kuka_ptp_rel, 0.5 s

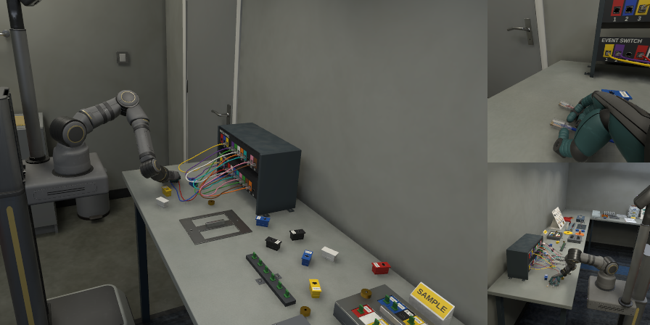R joints 155 -69 127 124 129 90 -88, 441 -22 -1, 5 68 -73, 100 -7 0, 6, tips 15 26 90, 15 52 92, 5 36 62. Torso joints 588. Base. Camera -10 -1533 706, 44 82 -36, 89 -46 5

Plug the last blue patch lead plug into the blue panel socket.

GRIP(2.0)
SET_thumb({thumb_x -0.1, thumb_y 2.1, thumb_z -1.4})
SET_index({index_x 0.9, index_y -5.1, index_z -1.3})
